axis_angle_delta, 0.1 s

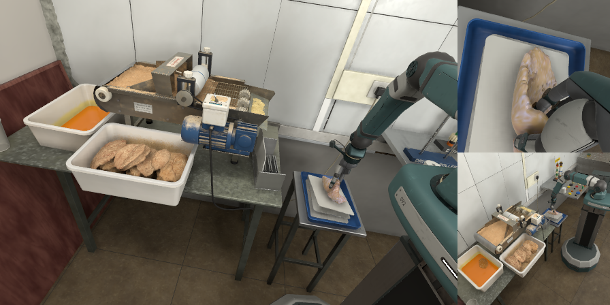R -9 -475 762, 41 48 -77, -53 -56 -63, 10, tips 17 37 124, 21 67 124, 3 57 128. Base. Camera 517 288 1465, -7 -80 -60, -99 -1 12

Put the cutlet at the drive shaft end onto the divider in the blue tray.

position: 0.8 0.5 -0.5; rotation: 0.77 0.32 -0.55 0.1; gripper: 0.0; thumb: -0.2 0.7 -0.2; index: 0.0 0.0 0.0; middle: 0.1 -0.8 -0.4
base: 0.0 0.0 0.0
